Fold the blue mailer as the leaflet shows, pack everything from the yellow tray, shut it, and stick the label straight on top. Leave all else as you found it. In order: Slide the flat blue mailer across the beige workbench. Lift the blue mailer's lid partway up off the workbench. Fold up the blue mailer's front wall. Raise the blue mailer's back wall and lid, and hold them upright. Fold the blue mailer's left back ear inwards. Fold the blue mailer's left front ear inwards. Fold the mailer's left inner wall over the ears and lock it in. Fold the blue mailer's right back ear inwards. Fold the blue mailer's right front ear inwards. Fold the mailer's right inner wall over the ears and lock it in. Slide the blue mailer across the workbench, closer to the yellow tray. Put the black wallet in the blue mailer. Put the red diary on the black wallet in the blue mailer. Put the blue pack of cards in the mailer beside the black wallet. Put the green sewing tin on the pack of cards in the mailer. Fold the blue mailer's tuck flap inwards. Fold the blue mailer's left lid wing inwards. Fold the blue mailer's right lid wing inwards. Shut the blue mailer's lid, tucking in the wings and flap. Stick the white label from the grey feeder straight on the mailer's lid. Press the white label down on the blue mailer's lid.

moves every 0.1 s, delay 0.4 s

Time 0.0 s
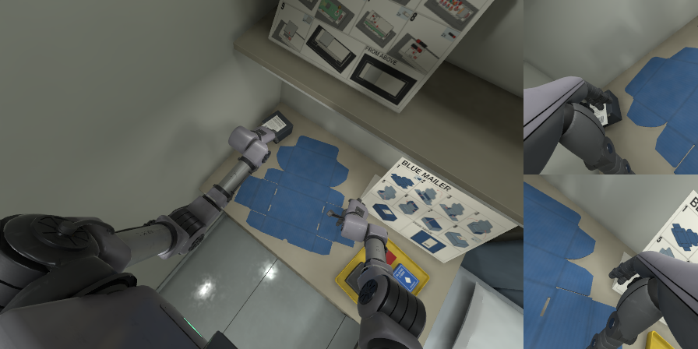C569 R588736298500600500563500578096t515488623i526605624m505606625r484606622l460602603e561624229 L505705357500600500437500422096t515512623i526395624m505394625r484394622l460398603e450648268 E539569

hold
B496503500
B484509500
B470518501
B459525501
B455527501
B459525501
B471518500
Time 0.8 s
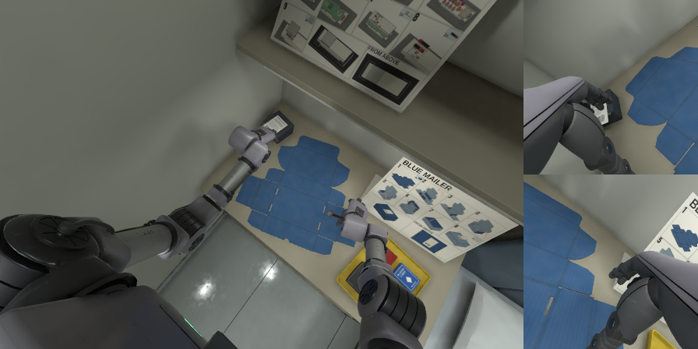C569 R589736298500600500563500578096t515488623i526605624m505606625r484606622l460602603e563624230 L505705357500600500437500422096t515512623i526395624m505394625r484394622l460398603e452649269 E539569

B486509500
hold
hold
hold
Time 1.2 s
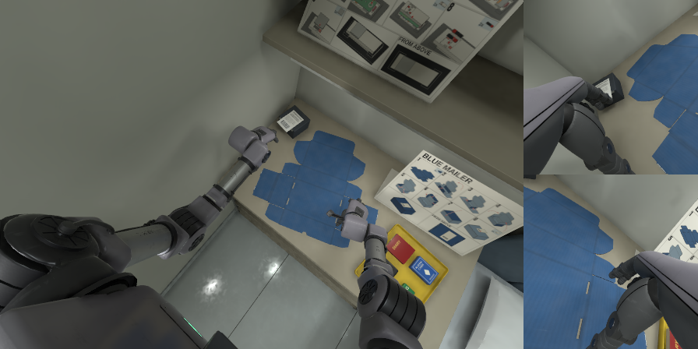C569 R588736297500600500563500578096t515488623i526605624m505606625r484606622l460602603e563624230 L505705356500600500437500422096t515512623i526395624m505394625r484394622l460398603e452648269 E539569

hold
hold
hold
hold
